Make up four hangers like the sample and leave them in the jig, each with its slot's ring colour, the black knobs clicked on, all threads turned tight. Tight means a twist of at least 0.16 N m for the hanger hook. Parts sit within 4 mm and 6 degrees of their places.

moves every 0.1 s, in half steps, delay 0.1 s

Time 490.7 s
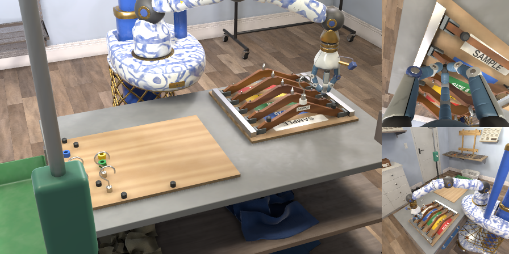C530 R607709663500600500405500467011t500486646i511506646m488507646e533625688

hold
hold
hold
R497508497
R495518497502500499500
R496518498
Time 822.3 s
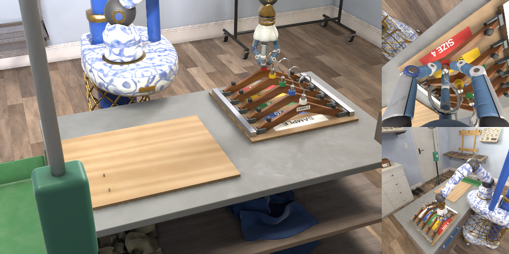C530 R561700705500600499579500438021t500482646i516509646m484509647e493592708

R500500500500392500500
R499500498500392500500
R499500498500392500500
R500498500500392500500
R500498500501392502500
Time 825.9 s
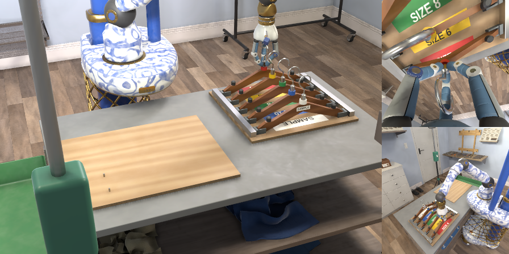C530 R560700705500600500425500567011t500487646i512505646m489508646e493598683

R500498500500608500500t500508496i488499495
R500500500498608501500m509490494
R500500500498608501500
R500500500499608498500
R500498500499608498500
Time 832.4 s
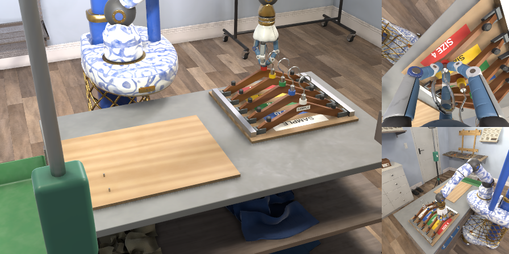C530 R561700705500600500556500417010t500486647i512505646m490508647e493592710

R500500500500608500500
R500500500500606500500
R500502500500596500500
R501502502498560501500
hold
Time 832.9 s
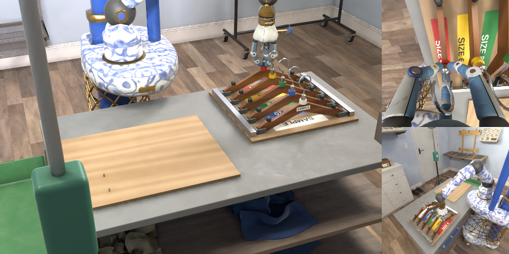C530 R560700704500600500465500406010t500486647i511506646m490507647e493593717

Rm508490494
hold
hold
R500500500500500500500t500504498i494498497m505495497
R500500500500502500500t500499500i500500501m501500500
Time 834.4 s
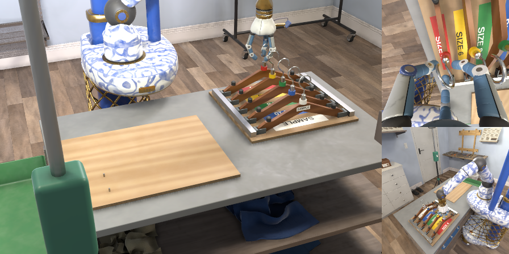C530 R558693704500600499462499407031t500476647i520512646m479512647e489590719

R500468503500524500500
R500476503500534500500
R500486503500536500500
R501496504500536500500
R500500503500536500500
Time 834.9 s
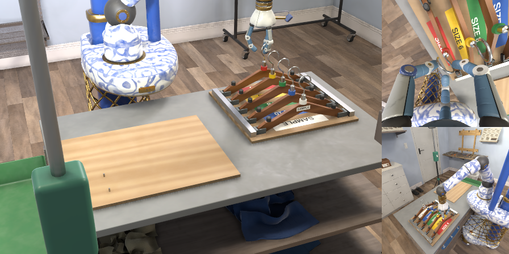C530 R558687705500600500439500421032t500476647i521512646m479512647e486587720

R498500504500536500500
R501500504500536500500
R501500504500536500500
R501500504500536500500i498500500
R500500503500536500500
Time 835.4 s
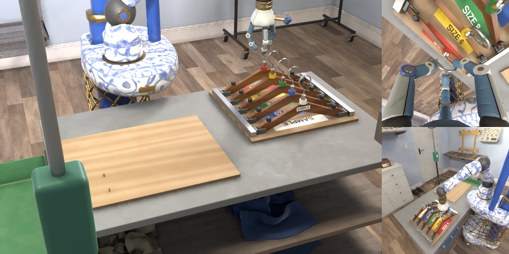C530 R558687706501600500415500447033t500477646i523512647m479512647e486588723

R501500502498536501500i495501499
R503500503501536502500
R503500503500538500500i492502499
R501500504500538500500
R501500504500536500500t500498501i490502498
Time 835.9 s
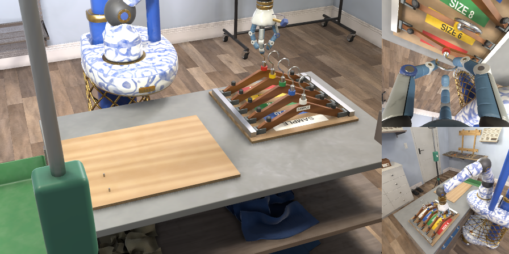C530 R558687707500600499403500476034t500477646i526510648m479512647e487589726

R501502502500534500500i488502498
R501502502500522500500i487502497
Ri486502497
Ri485502496
Ri484502496
Rt500497501i483502496
R499500498i482503496
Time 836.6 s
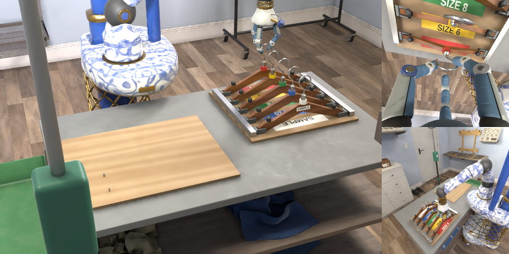C530 R559687708500600499400500498034t500478646i527509648m479512647e487590728

Rt500496501i483504495
Ri486506496
Rt500495501i486507496
R499500498500504500500
Rt500494501i487508496
Ri487509497
Rt500494502i487510497
Rt500494502i487511497
R499498498500500500500t500490502i489513498m497501500
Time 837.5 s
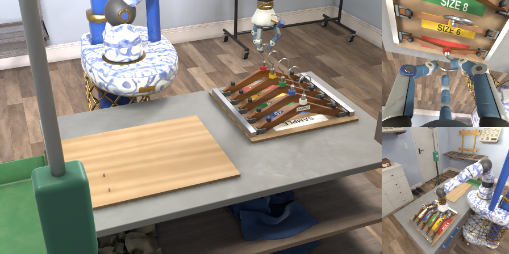C530 R559687708500600500400500498030t500478646i521507646m479512647e487590728

R497500497500486500500t500483502i495517498m493504500
R496500495500472500500t500480500i505519499m488507500
R497498497500464500500t500487499i518514501m486508500
R496498498500462500500t500495499i518506502
R496498495500464500500i514498502
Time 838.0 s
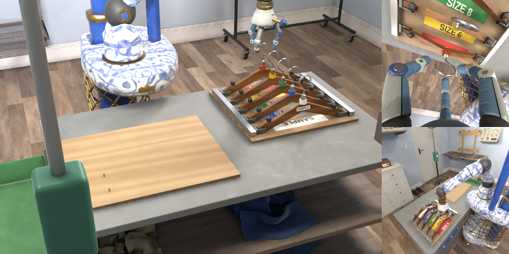C530 R559687707500600500402500479061t500456647i521528644m469518647e487589726

R496494495500462500500t500501500i508494502
R497486497500462500500t500501500i505493501e493494495
R499474498500466500500
R499458498500478500500
R499446498
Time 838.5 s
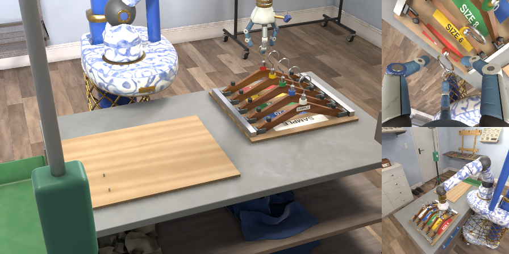C530 R558683706500600500416500446070t500457647i537522647m463521647e485587724

R497448500
R493458501
R474468501
R452476500
R433476500
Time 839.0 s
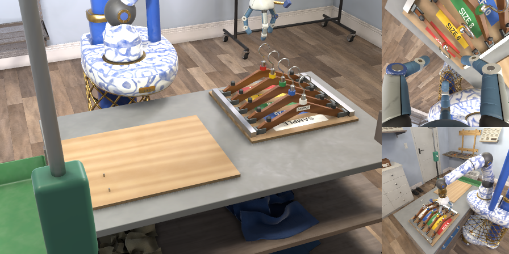C530 R555671706500600500417500444070t500457647i537522647m463521647e479582722

R426476501
R423476501
R426476501
R442480500
R462488499
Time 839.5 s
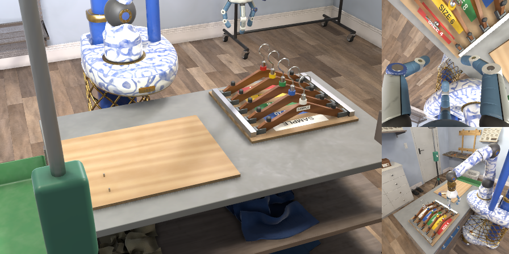C530 R535665706501600500417501444070t500457647i537522647m463521647e460571718

R482494500
hold
hold
R500500500
hold
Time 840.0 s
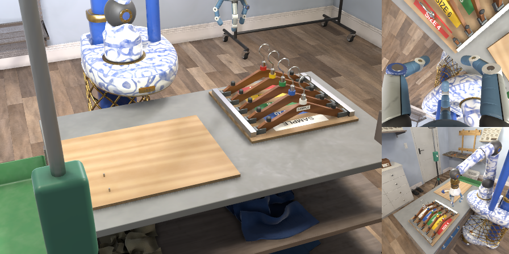C530 R530663707500600500417500444070t500457647i537522647m463521647e455570716

hold
hold
hold
hold
hold
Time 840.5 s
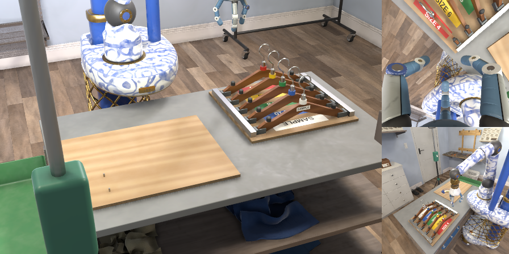C530 R530663707500600500417500444070t500457647i537522647m463521647e455570716

hold
hold
hold
hold
hold
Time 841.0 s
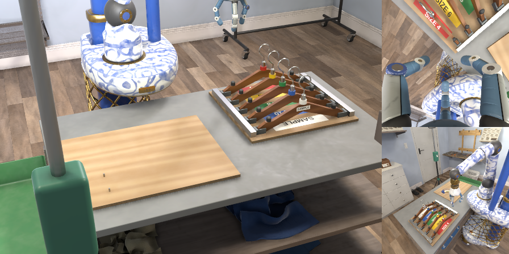C530 R530663707500600500417500444070t500457647i537522647m463521647e455570716

done
